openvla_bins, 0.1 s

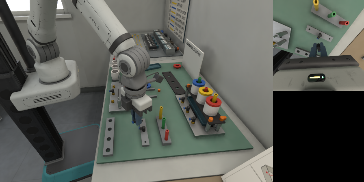R 1 103 524, 4 81 59, 57 46 -67, 11. Base. Camera 1302, -3 -80 -59

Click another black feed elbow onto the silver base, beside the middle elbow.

118 114 138 127 138 135 0 128 128 128
